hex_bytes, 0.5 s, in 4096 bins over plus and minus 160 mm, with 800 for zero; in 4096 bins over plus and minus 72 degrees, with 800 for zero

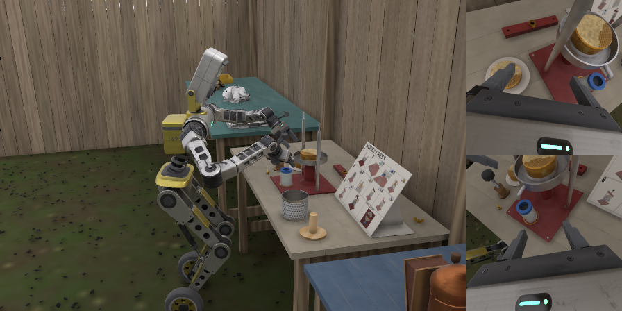R 222 759 2015, 42 66 62, 83 0 -56, 72. L 294 771 2354, 63 70 -34, -48 1 -88, 110. Base. Camera 946, -1 33 94, 100 3 0

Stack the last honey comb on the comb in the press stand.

80080080080080080057D5C2327A176BE80D930000800800800
